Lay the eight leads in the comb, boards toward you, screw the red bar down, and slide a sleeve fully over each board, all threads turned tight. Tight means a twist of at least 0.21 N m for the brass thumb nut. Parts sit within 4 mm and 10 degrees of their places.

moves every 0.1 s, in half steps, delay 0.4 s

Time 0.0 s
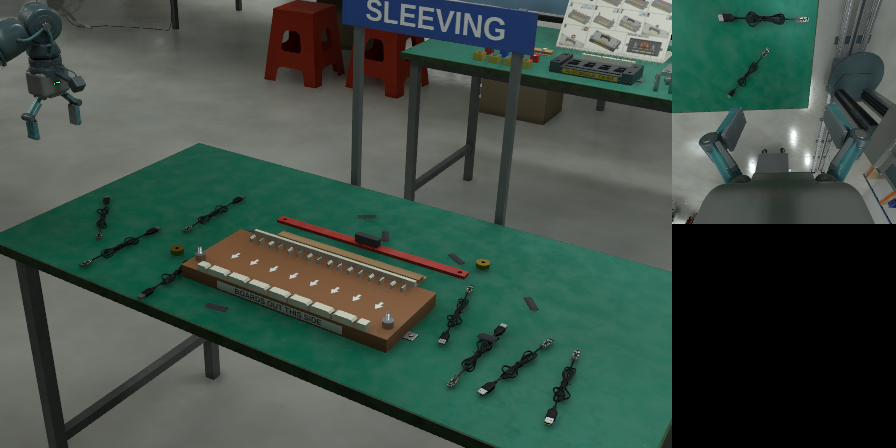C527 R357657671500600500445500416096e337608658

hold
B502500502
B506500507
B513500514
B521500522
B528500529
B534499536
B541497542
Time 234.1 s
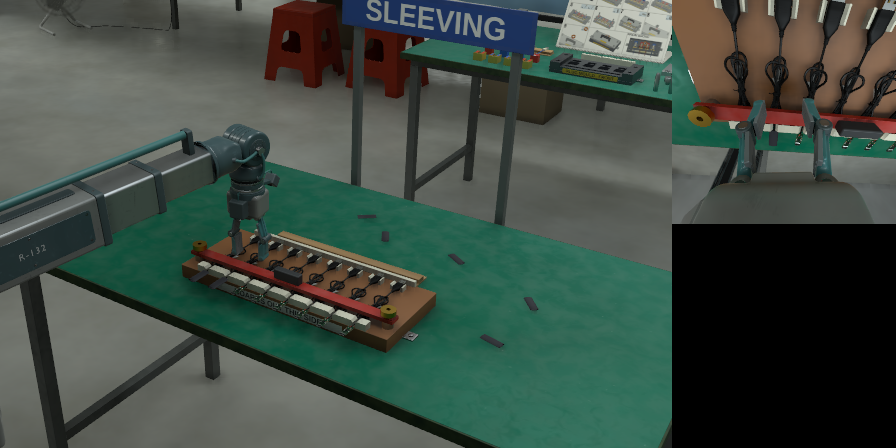C527 R462704634500600501591500460047e445649616

R609500636505472498500
R609502636507472499500
R609502636507472499500
R609506636507472499500
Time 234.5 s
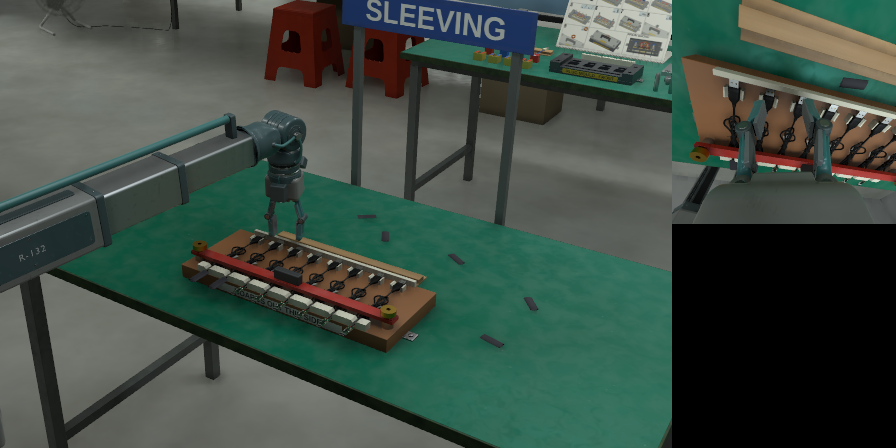C527 R479704656501600504597500474047e461649635

R610512634505472498500
R608520631505474498500
R601528625506476501500
R584534606506480501500
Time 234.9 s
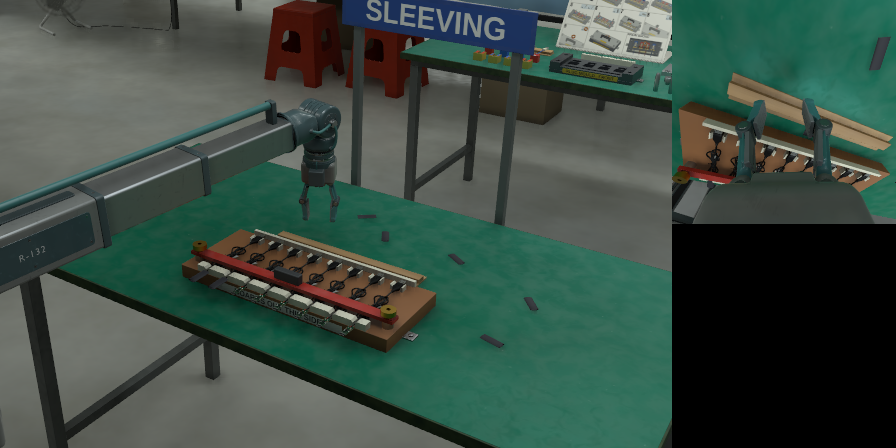C527 R496704677501600507599500489047e479649655

R563542580504484500500
R541540549503490499500
R521528526
hold
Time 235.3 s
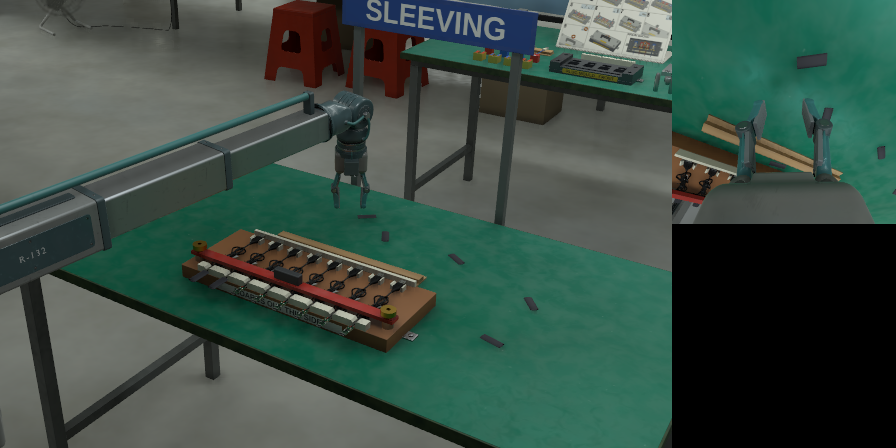C527 R513707698500600510600500503047e496651674

hold
hold
hold
hold
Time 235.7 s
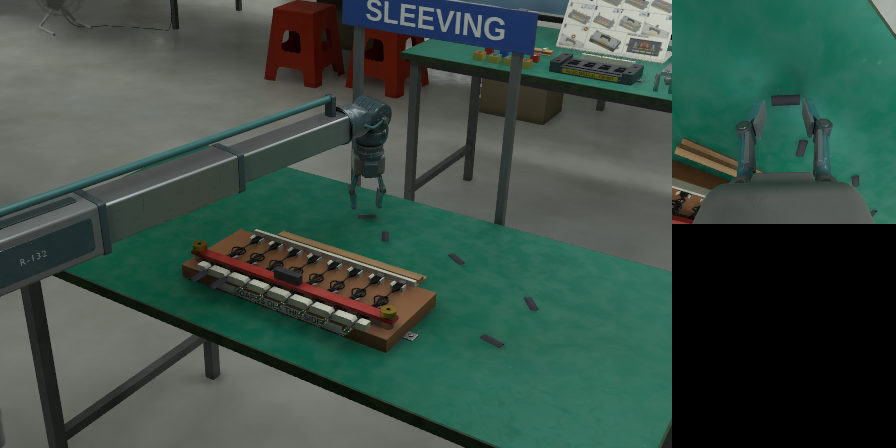C527 R522713708499599512599500510047e505657683

hold
R501512498498500499506
R499524497496500500500
R499532497
R499532497
R501522498
R500512500
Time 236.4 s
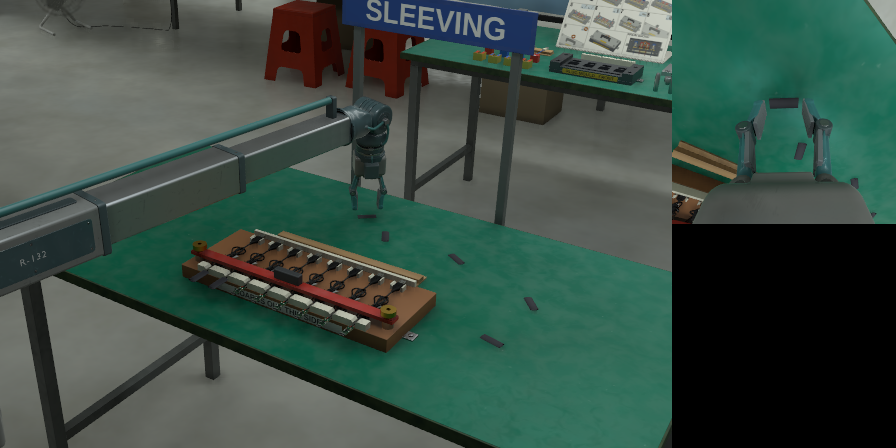C527 R522714709499599512599500511047e505657684

hold
hold
R500500500
hold
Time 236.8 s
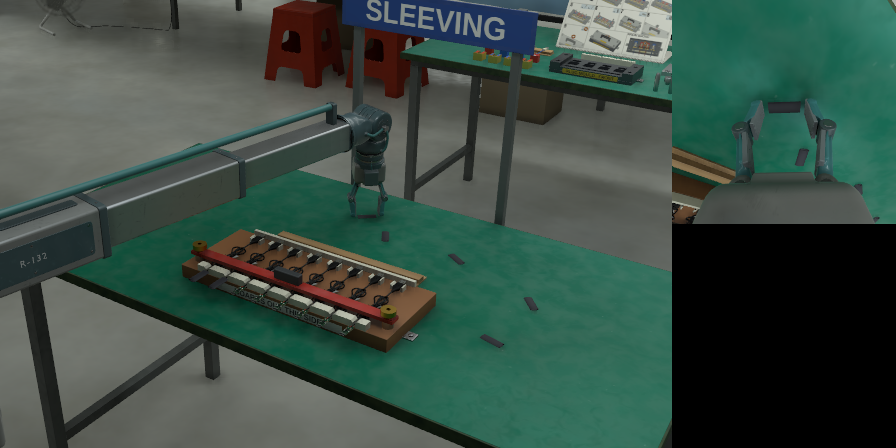C527 R522719708499599510599500511053e505661684

R500500500500500500488
hold
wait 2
R500498500
R500492500
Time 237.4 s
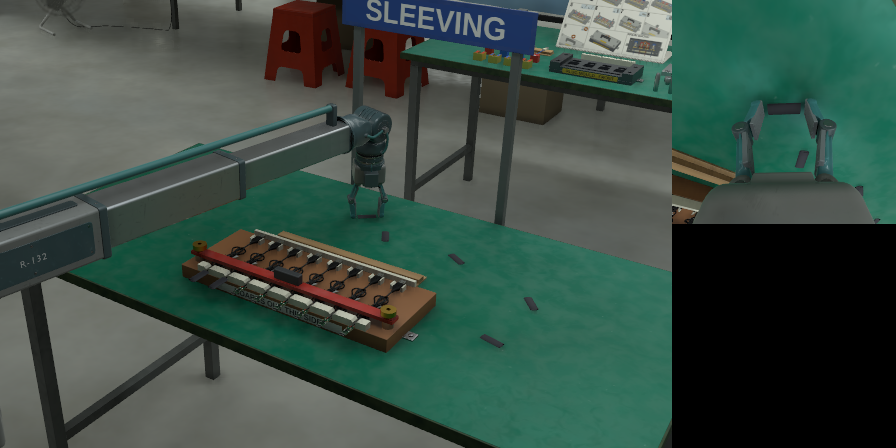C527 R522719708499599510599500511053e505662684

R499482497500500500496
R491468487500496500500
R478456467500490500500
R455448433500482500500
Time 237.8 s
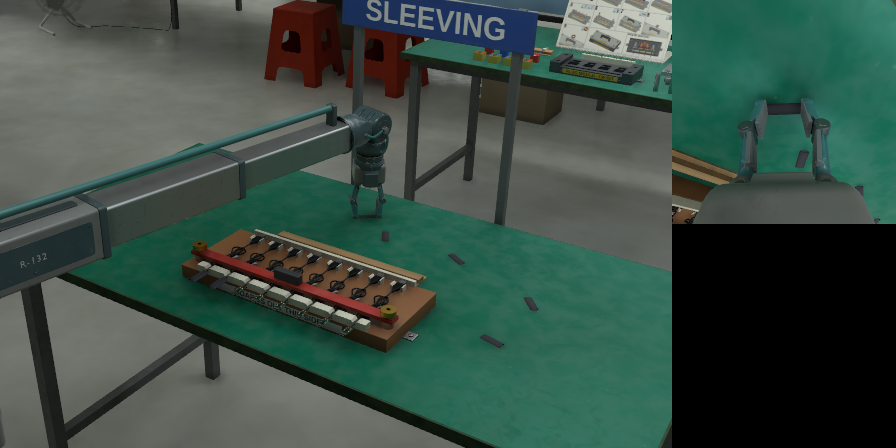C527 R522719708499599510599500511044e505662684

R434448403500472500500
R415452374500464500500
R404456360500460500500
R398462350500458500500
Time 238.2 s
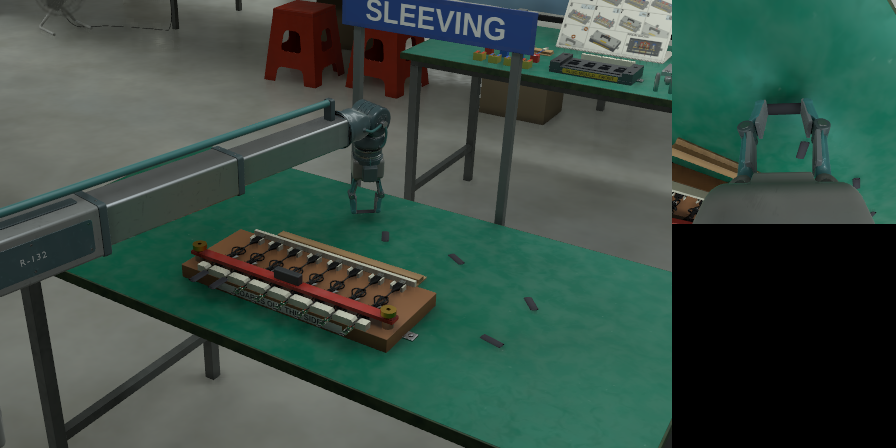C527 R520714706499599510599500513043e504658683

R397468347500456500500
R395472346499456502500
R395478346497454501500
R395486346497456501500
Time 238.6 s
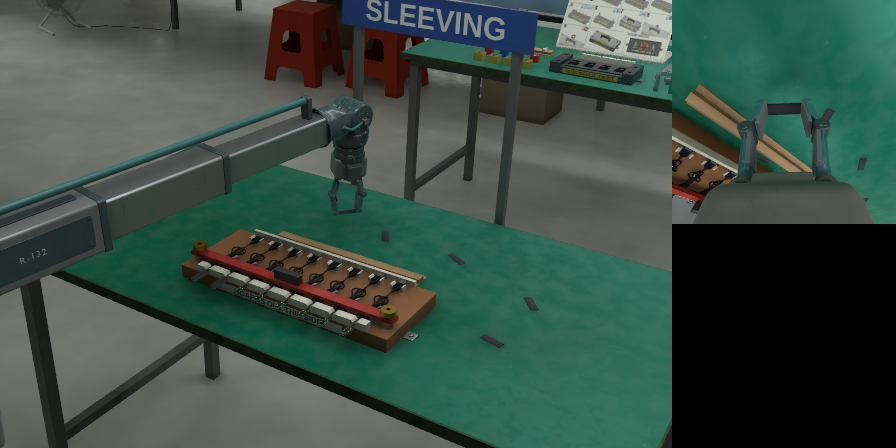C527 R507706687497599510595500531043e493651666

R397492347498456499500
R397498347500456500500
R396502349500456500500
R400508353499456502500
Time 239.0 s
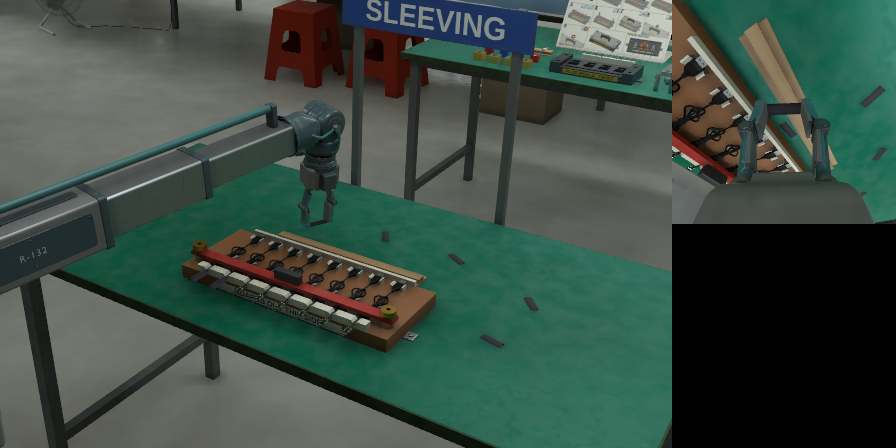C527 R491702662495599509585500553043e478647643

R407512363499460502500
R426514392499468502500
R447516423500478500500
R470518456498488499500
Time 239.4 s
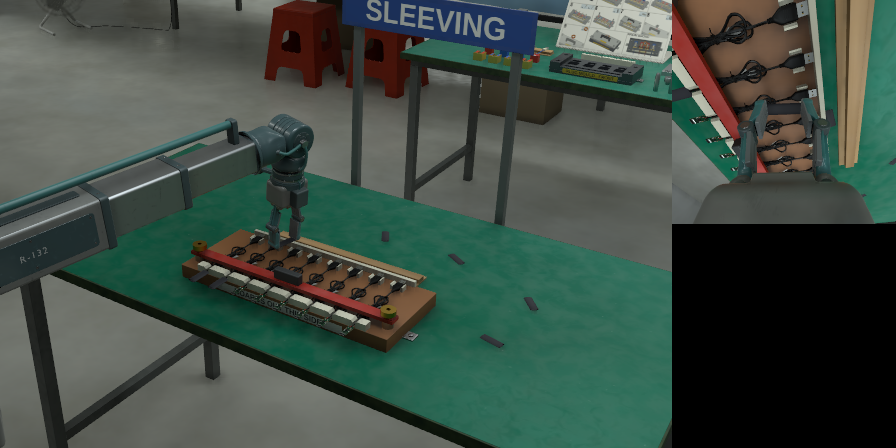C527 R475702638493599507569499572043e462647620

R486520478498494499500
hold
hold
hold
